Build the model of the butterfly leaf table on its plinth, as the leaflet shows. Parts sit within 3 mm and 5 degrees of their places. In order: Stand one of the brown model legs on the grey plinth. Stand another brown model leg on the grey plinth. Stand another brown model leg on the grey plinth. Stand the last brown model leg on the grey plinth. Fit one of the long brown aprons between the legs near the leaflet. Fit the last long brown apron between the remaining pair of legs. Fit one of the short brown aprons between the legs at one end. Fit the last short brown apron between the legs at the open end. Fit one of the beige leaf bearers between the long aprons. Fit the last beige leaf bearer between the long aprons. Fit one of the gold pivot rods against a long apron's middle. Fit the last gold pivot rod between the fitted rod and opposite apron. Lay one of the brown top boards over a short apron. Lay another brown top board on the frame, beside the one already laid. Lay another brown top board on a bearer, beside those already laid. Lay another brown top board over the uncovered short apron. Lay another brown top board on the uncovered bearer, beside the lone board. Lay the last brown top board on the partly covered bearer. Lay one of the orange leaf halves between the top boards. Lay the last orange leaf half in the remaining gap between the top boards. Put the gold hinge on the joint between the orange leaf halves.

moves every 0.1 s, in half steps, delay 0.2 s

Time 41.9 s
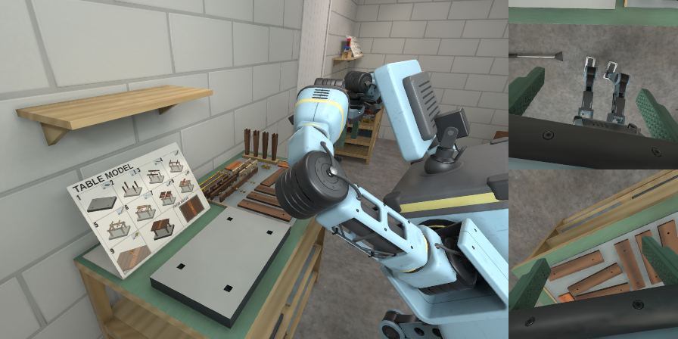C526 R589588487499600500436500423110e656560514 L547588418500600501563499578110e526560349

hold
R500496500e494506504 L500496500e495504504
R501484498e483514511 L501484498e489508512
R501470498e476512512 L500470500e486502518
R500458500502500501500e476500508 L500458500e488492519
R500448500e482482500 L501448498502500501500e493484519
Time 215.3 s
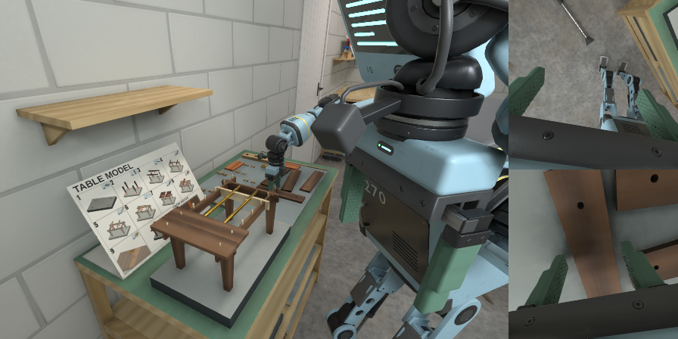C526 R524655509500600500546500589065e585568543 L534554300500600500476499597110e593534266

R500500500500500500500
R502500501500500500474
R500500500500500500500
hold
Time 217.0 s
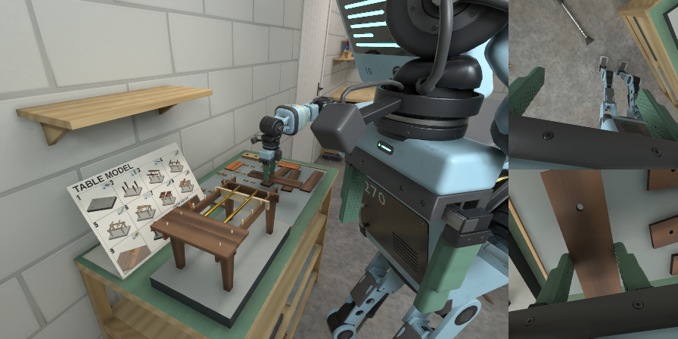C526 R515626490499600500546500589049e573569542 L534554300500600500476500597110e593534266

R463430427
R461434424
R459440418498498499500e403484453
R458446415e407478445
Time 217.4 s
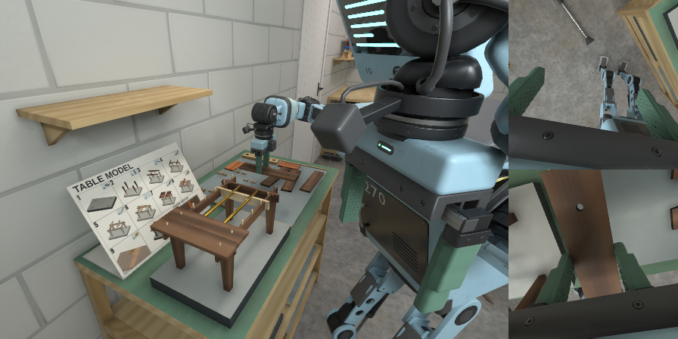C526 R508613476499600500546500589049e558569537 L534554300500600500476500597110e593534266

R455456412
R455464407
R454474407
R453480404
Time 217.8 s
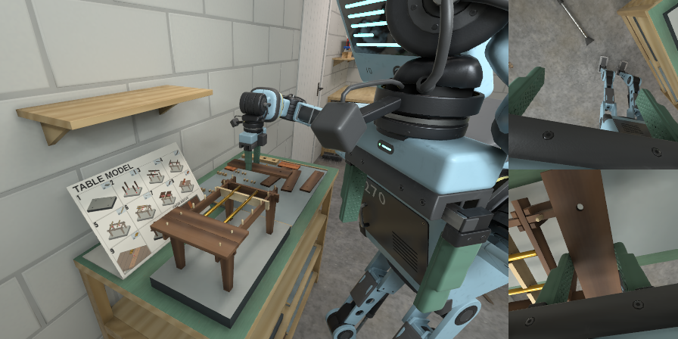C526 R499602458500600500545501589049e537565525 L534554300499600500476500597110e593534266

R453488404
R451494403e440484411
R451498403500498500500
R451500403
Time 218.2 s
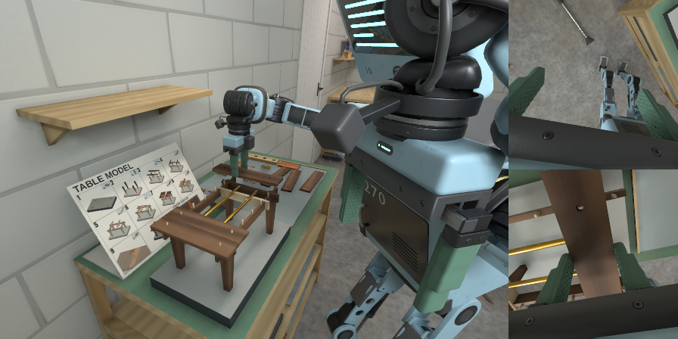C526 R487598434500600500545500589049e517562502 L534554300500600500476500597110e593534266

R453502404
R453502404
R456506410
R461512424
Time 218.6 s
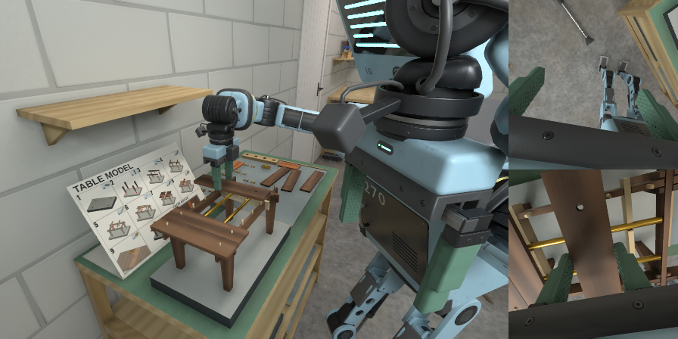C526 R478598415500600500544500590049e510560486 L534554300500600500476500597110e593534266

R474526451
R487536478
R496528495
hold
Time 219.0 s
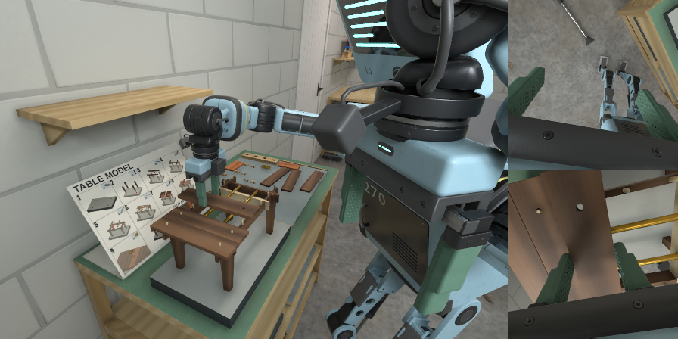C526 R471603401500600500544500590049e506562468 L534554300500600500476499597110e593534266

hold
hold
R500502500
R499504502502502501500
R499506502501504503500
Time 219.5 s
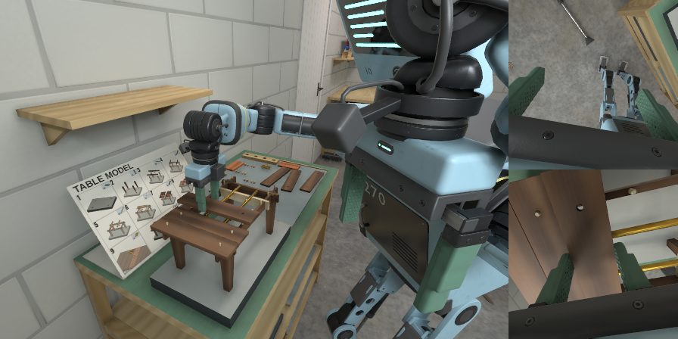C526 R471604401500600500544500590049e506562468 L534554300499600500476499597110e593534266

R500508500
R500510500
R500510500
R500510500
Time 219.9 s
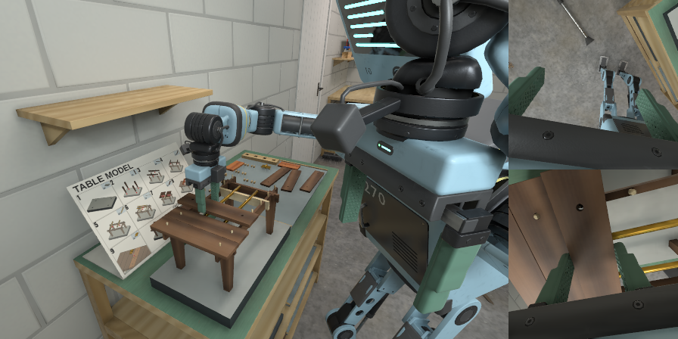C526 R471605401499600500546501589049e506563469 L534554300500600500476499597110e593534266

R500508500
R499506497
R499504497
hold
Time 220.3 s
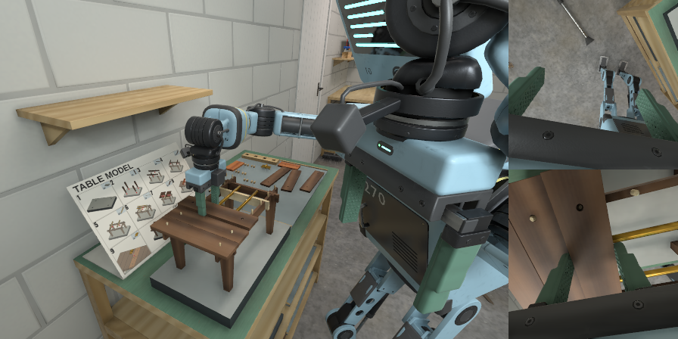C526 R471607401499600500546501589049e506564469 L534554300500600500476499597110e593534266

hold
hold
R498500499500500500513
hold
hold
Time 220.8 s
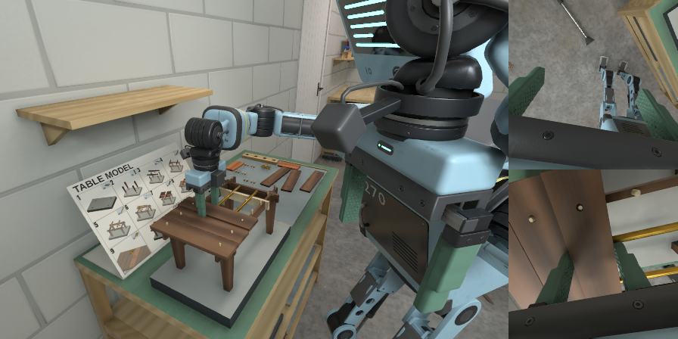C526 R471608401499600500546500589049e506564468 L534554300500600500476499597110e593534266

hold
R502486501
R504462505
R513452522500506500500
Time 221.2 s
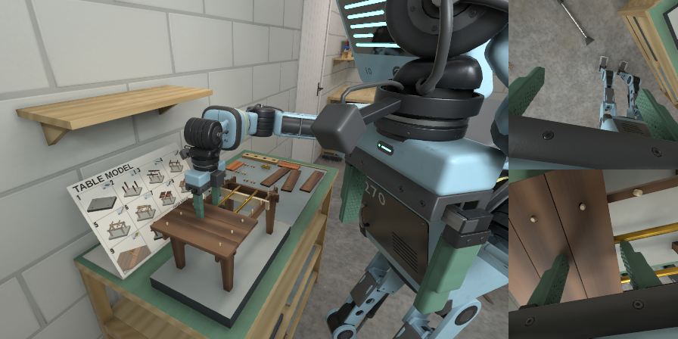C526 R470608401499600500546500589062e506564468 L534554300500600500476499597110e593534266

R529464553500516500500
R542482580500524500500
R549494593500528500500
R552498596500528500503e534500601
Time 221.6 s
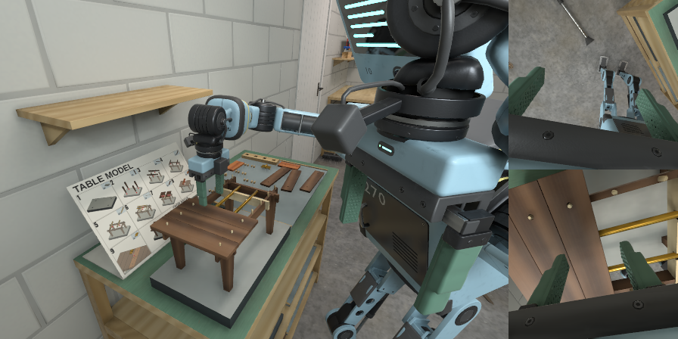C526 R474600406498600500551501586062e507561474 L534554300499600501476499597110e593534266

R554500595501528498500e541500600
R554500595501530498500e547504596
R556504596499530497500e555508594
R554506597499528497500
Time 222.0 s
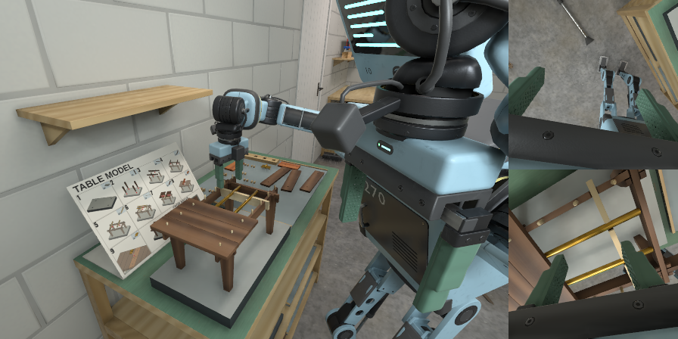C526 R486599429498600500569501572065e516561501 L534554300500600501476499597110e593534266

R554512597501526498500
R554520595501526498500
R553522594501526498500
R552528592501526498500
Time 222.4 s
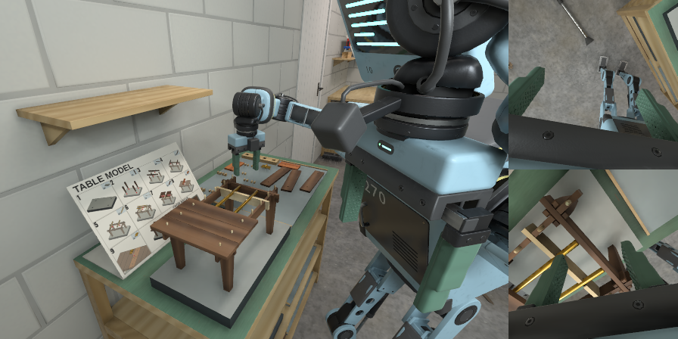C526 R496601447498600500581501558065e527563516 L534554300499600501476499597110e593534266

R550534591500528500500
R549540588500530500500
R549544588501528498500
R548548585501526498500
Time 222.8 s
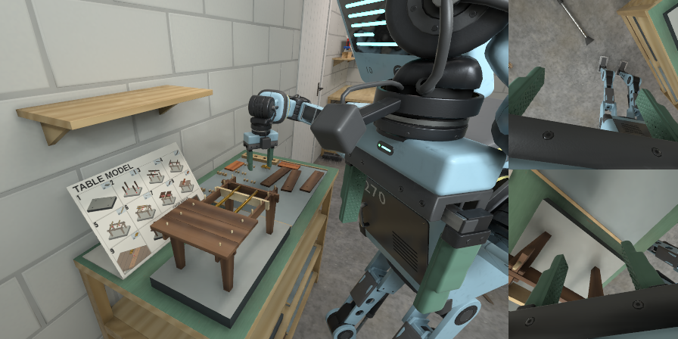C526 R508607467498600500592501540065e547567532 L534554300500600501476499597110e593534266

R547552583500526500500
R547554583500526500500e612506522
R547552585500524500500e611508512
R546552582500524500500e606504505
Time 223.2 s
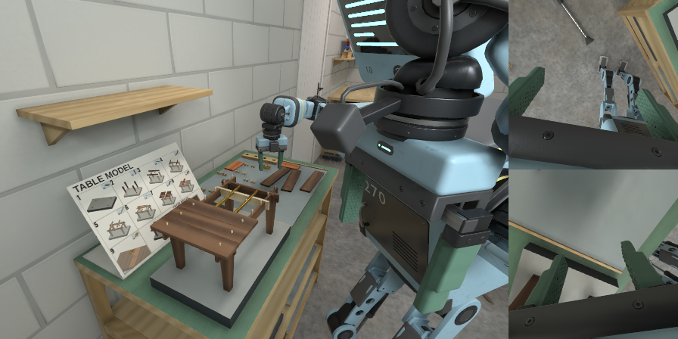C526 R519619488499600500598501518065e578569542 L534554300499600501476499597110e593534266

R546552582500526500500e598496498
R547554583500526500500e594494492
R547556583500524500500e585494487
R547554583501524498500e573496486
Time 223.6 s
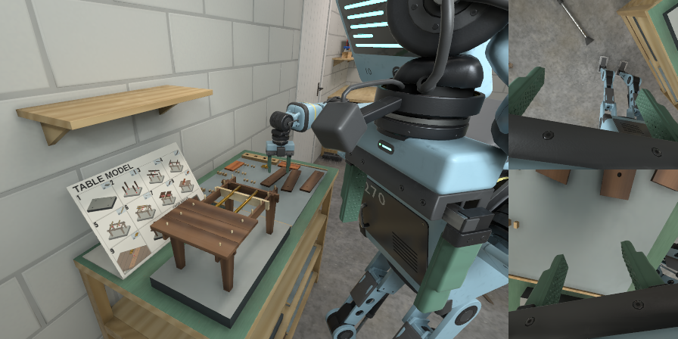C526 R529630506499600500600501499065e600569542 L534554300499600500476499597110e593534266

R545550584500524500500e562492485
R545554584500524500500e553498484
R546552582500526500500e546502485
R542546571502522501500e536504487
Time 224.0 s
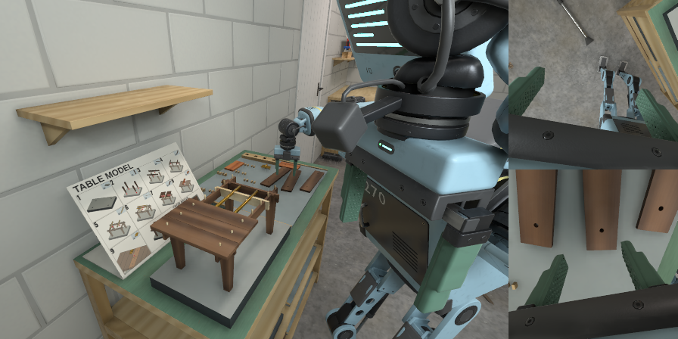C526 R540642525500600500598500481065e614568539 L534554300499600501476499597110e593534266

R533536555502516501500
R518522534500510500500
R506508514
hold
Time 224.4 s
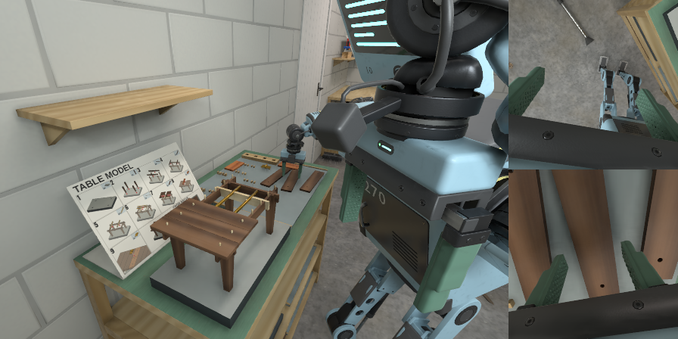C526 R548652538499600500594501467065e620569537 L534554300499600500476499597110e593534266

R500500500
hold
R500506500
R500514500
R500520500
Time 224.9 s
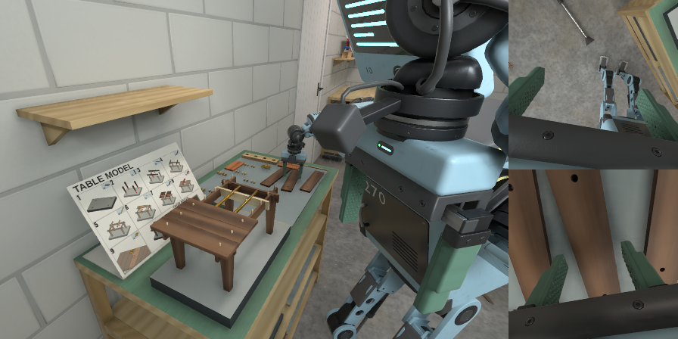C526 R548652539499600500594500466065e620569537 L534554300500600500476499597110e593534266

R499522497
R498516499
hold
hold
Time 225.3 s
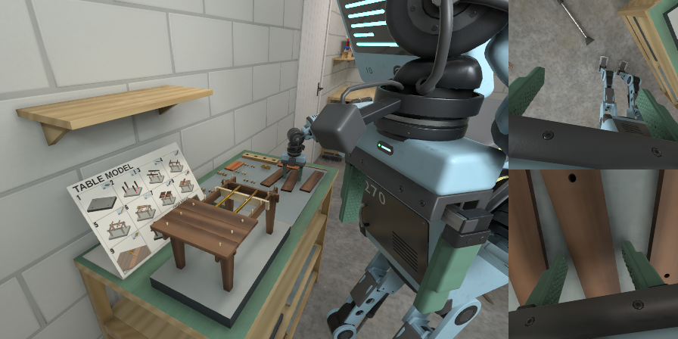C526 R548657539499600500594500466065e618569538 L534554300500600500476499597110e593534266

R500500500501502498475
hold
R500500500500500500500
hold
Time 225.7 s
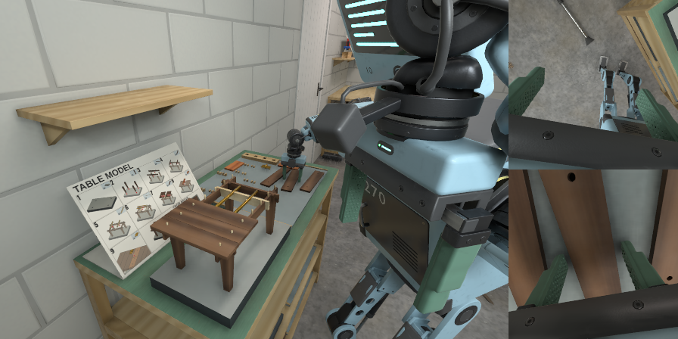C526 R548657539500600500594500465065e618569538 L534554300499600500476499597110e593534266

hold
hold
R500482500e511498497
R499460497e514496494
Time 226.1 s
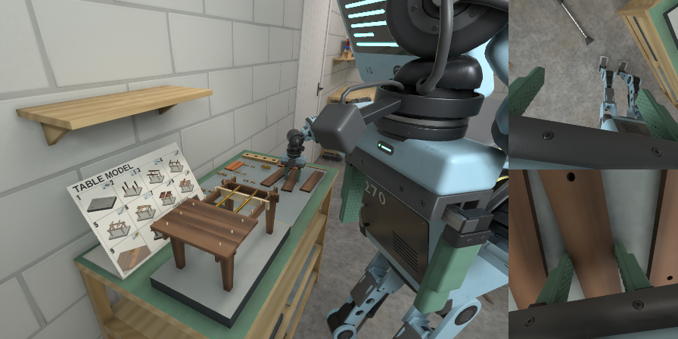C526 R548657539500600500594500465049e618569538 L534554300500600500476499597110e593534266

R494446486500494500500e512492495
R486442470500488500500e501490498
R474446446500478500500e484492505
R462454424500468500500e467496512
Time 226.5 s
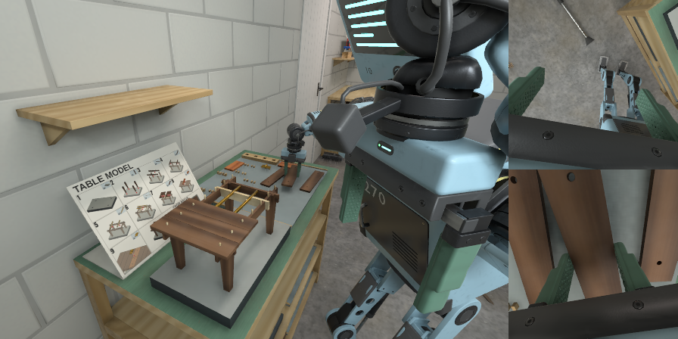C526 R547646536500600500595501469049e620568537 L534554300500600500476499597110e593534266

R456458415500462500500e451498517
R456458415500462500500e442502517
R456456415500462500500e433504517
R457456413498462499500e426506516
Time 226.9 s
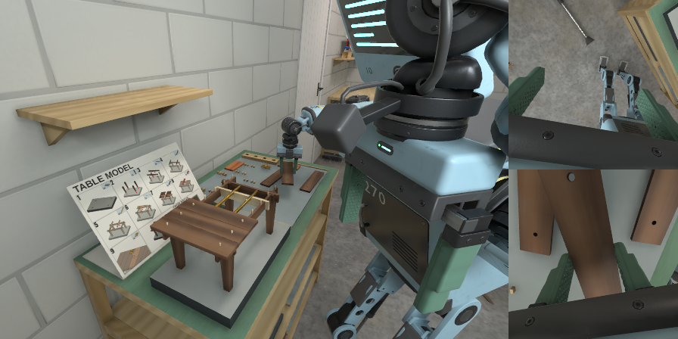C526 R539638521499600501600501492049e614567539 L534554300499600500476499597110e593534266

R457456413498464499500e418508514
R456458415500464500500
R456456415500462500500
R456458415498462499500
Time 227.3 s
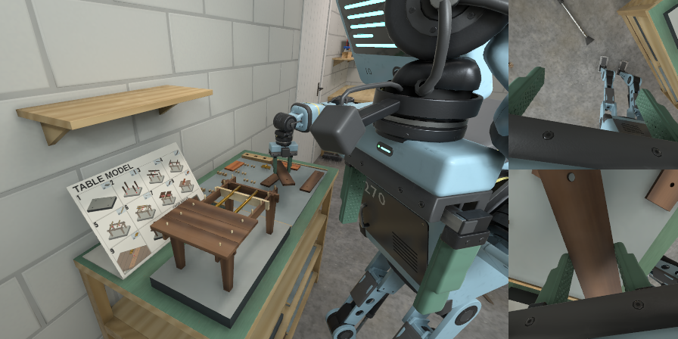C526 R530628502499600501598500520049e598568543 L534554300500600500476500597110e593534266

R456458415498464499500
R456456415500464500500
R457456413499462502500
R457456413499462502500
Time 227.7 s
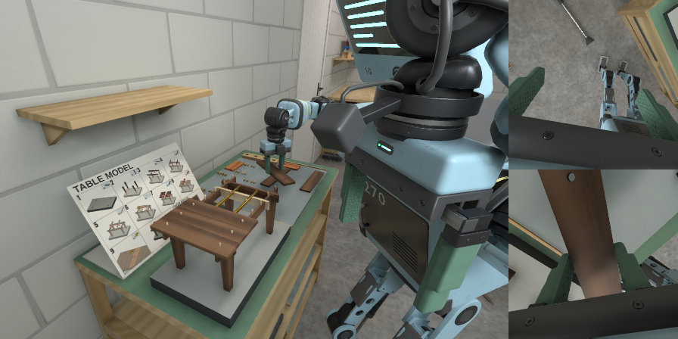C526 R520619484500600500589500546049e574569542 L534554300500600500476500597110e593534266

R456458415500464500500e390486451
R456458415500464500500
R456456415500464500500
R460460416498464499500
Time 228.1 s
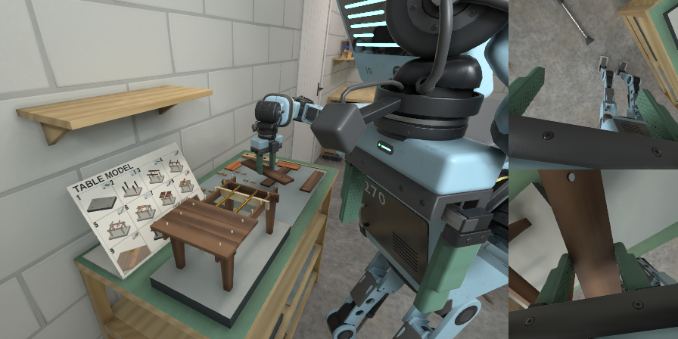C526 R511609465499600500572500569049e549568533 L534554300499600500476500597110e593534266

R465466428497466501500
R473480443499472502500
R482506464499484502500
R489528481500494500500
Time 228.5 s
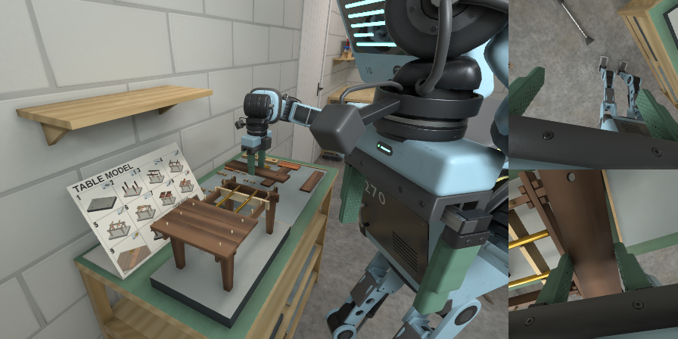C526 R503601448499600500552501586049e531565520 L534554300500600500476500597110e593534266

R495524493
hold
hold
R502500501
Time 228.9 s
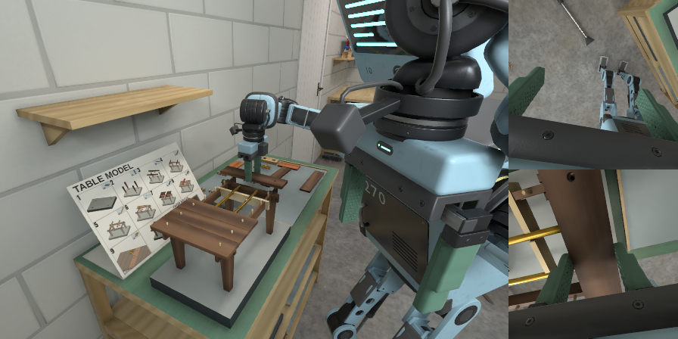C526 R500605444499600500547500588049e526566515 L534554300500600500476500597110e593534266

hold
R500504500500498500500
R500506500
R500508500
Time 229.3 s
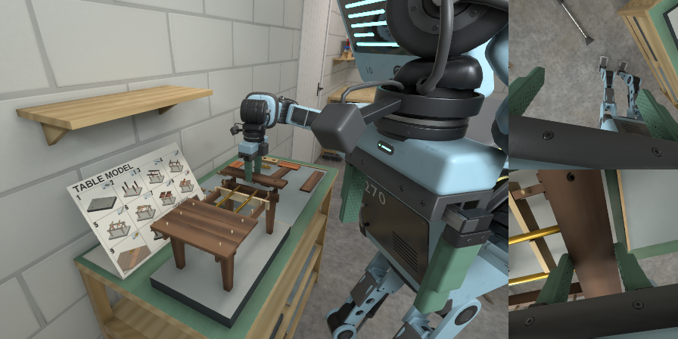C526 R501605444499600500547501588049e527566515 L534554300499600500476499597110e593534266

R500510500
R500512500
R500512500
R502510501
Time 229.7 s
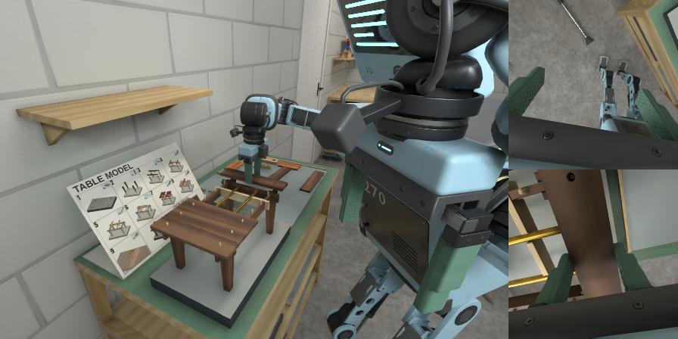C526 R501607444499600500547500588049e527566515 L534554300500600500476499597110e593534266

R501508503
R501508503
R501508503
R501506503
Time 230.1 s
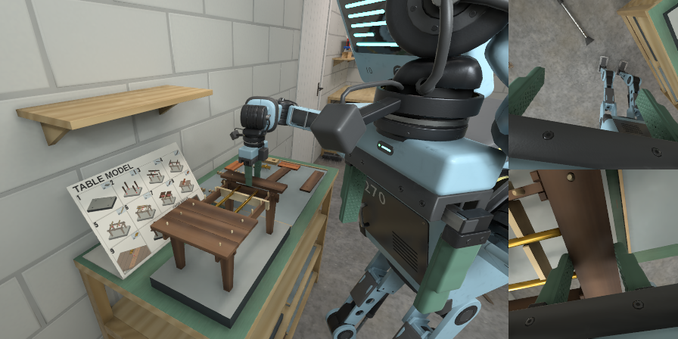C526 R501609445499600500547501589049e527567516 L534554300500600500476499597110e593534266

hold
hold
R500502500500500500513
hold
hold
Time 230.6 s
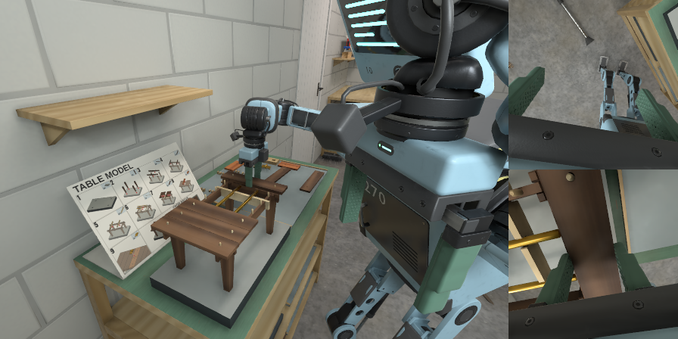C526 R501610445499600500547501588049e527568516 L534554300499600500476499597110e593534266

hold
R502488501
R501466503
R503454515500494500500
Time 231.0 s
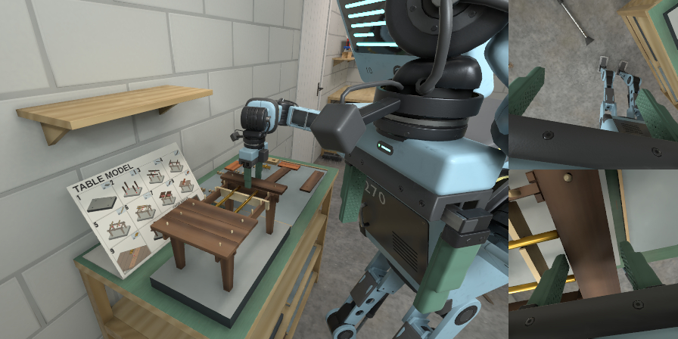C526 R501610445499600500547501588062e527568516 L534554300500600500476499597110e593534266

R511462539500484500500
R520480566500474500500
R524500589500468500500
R526514599500468500503
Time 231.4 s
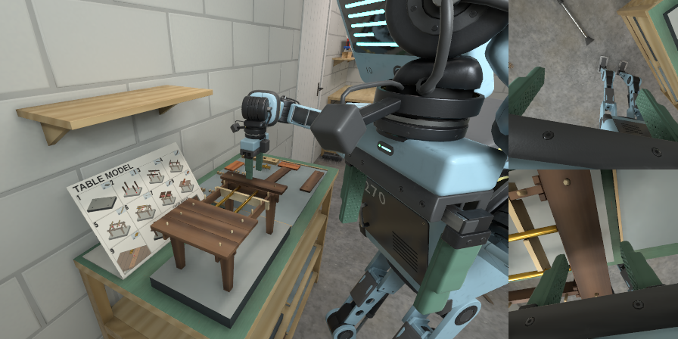C526 R502603449499600500542501591062e530566519 L534554300500600501476499597110e593534266

R528524600500470500500
R526528590500470500500
R522528579500468500500
R519530568501468498500
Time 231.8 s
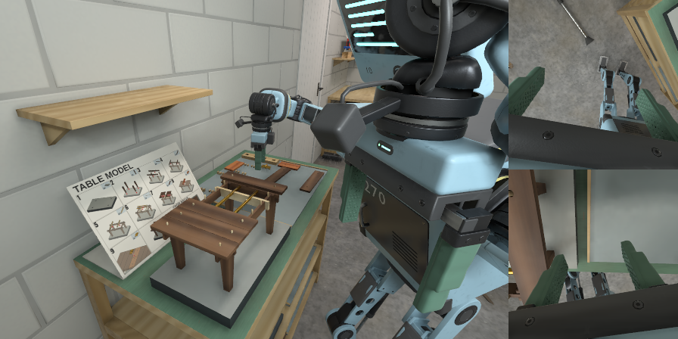C526 R508606472499600499517501599065e553568535 L534554300499600501476499597110e593534266

R518532565501466498500
R519534568502464501500
R521542574502462501500e576504519
R522548579500464500500e579506513
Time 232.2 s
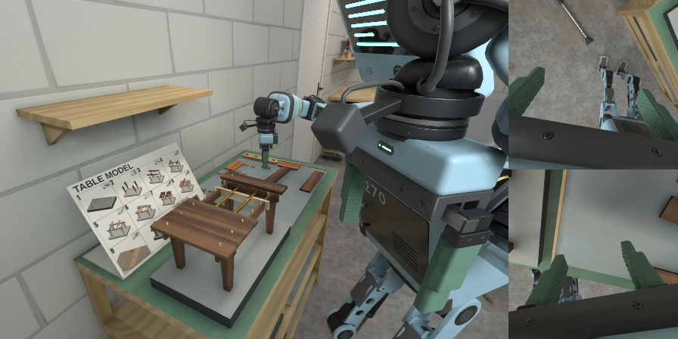C526 R512612487499600499491501600065e570568541 L534554300500600501476499597110e593534266

R522552583500464500500e580500510
R525554587500464500500e574498504
R525554587500464500500
R523554586500464500500
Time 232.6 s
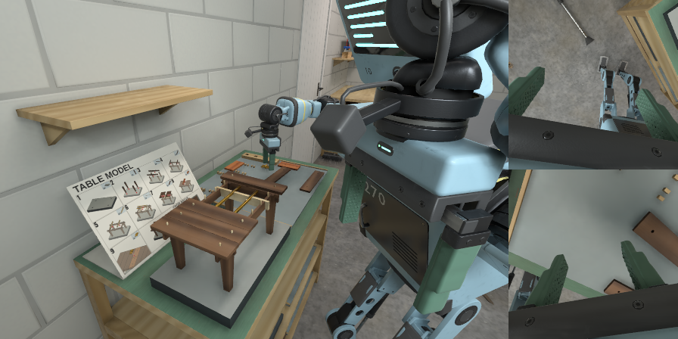C526 R517622502499600499468500595065e582569543 L534554300500600500476499597110e593534266

R525556587502464501500
R523554586502464501500e542498497
R523554586500464500500e535502498
R523554586500464500500e526500498
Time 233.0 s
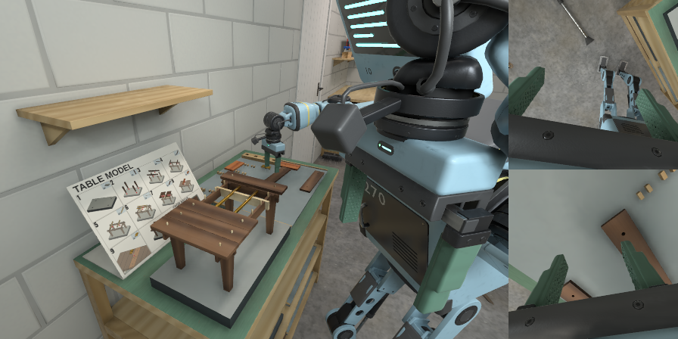C526 R523635524499600500441500581065e597567543 L534554300500600500476499597110e593534266

R524554584502466501500e517500497
R522548576502470501500e510502498
R516536560502476501500
R510524537500484500500
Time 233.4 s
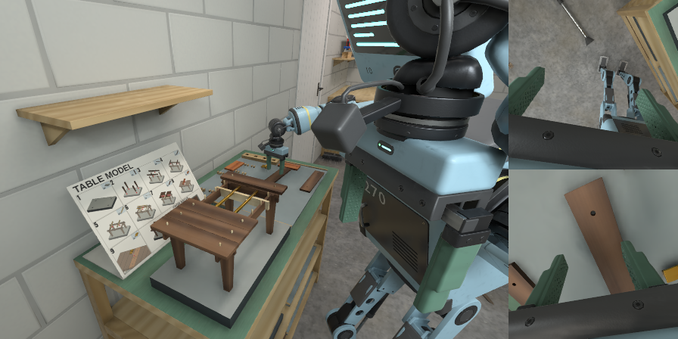C526 R528647542500600500422500563065e601568542 L534554300500600500476499597110e593534266

R505510516500492500500
hold
hold
hold
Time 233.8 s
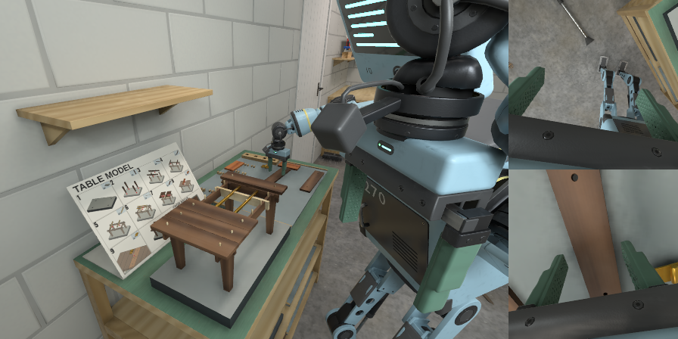C526 R530651549500600500416500555065e601568542 L534554300499600500476499597110e593534266

hold
R498512499
R498522499
R498524499
R500520500
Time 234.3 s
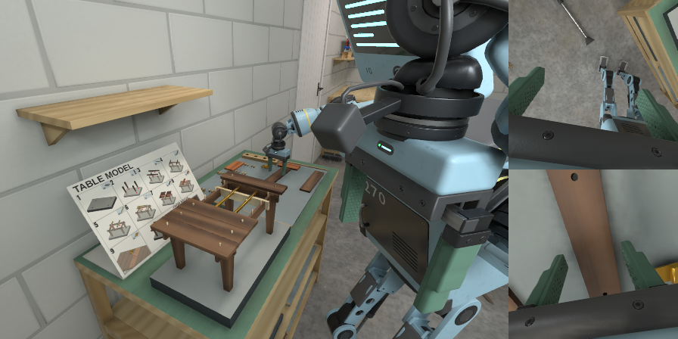C526 R530653549500600500416500555065e600568542 L534554300499600500476499597110e593534266

R500512500
hold
hold
R500500500502500501474
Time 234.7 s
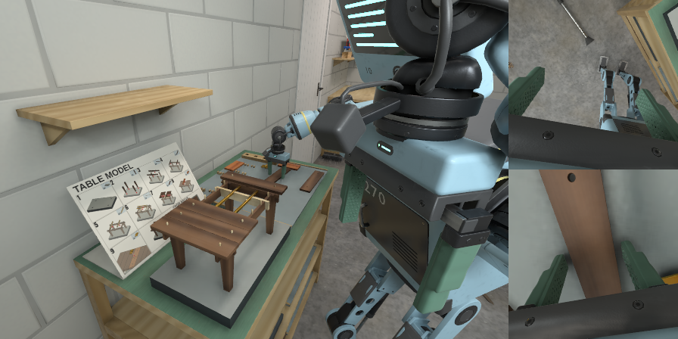C526 R529656549500600500416500555065e599568543 L534554300500600500476499597110e593534266

hold
hold
hold
hold
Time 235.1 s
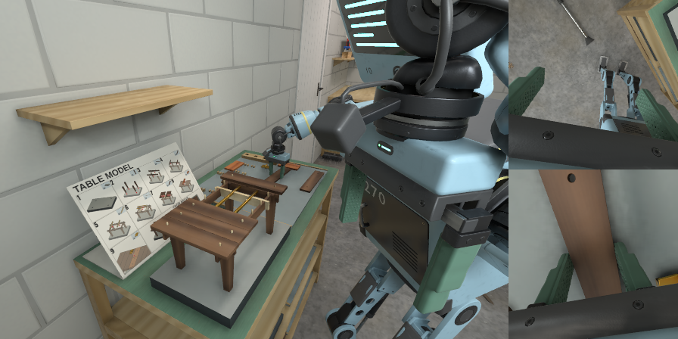C526 R529656549499600501416499555049e599568542 L534554300500600500476499597110e593534266

hold
R500480500
R499460497e517500497
R497444485500506500500e517500497
R490434468500512500500e513496497
